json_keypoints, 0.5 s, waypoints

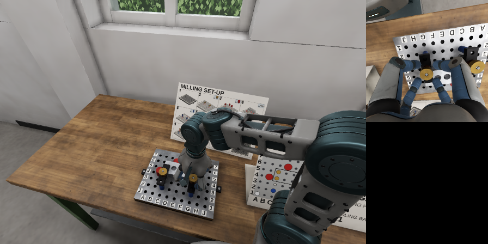R 337 225 969, 0 0 -100, 79 61 0, 47, tips 0 -33 158, 33 0 157, 0 33 157, -33 0 157. Base. Head 14 43. Camera 20 184 1549, 71 18 -68, 25 -97 0
{"arm": {"points": [337.1, 224.4, 1089.1, 310.3, 204.6, 969.1, 363.5, 245.4, 969.2], "thumb": [0.0, -32.9, 157.5], "index": [32.5, 0.0, 157.1], "middle": [0.0, 33.0, 157.0], "ring": [-32.8, 0.0, 157.3]}, "base": [0.0, 0.0, 0.000], "head": [0.249, 0.751]}

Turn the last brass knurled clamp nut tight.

{"arm": {"points": [336.8, 225.0, 1088.8, 341.6, 192.1, 968.8, 331.8, 257.8, 968.8], "thumb": [0.0, -32.3, 157.3], "index": [32.4, 0.0, 157.0], "middle": [0.0, 33.1, 157.0], "ring": [-32.9, 0.0, 157.4]}, "base": [0.0, 0.1, 0.000], "head": [0.247, 0.752]}
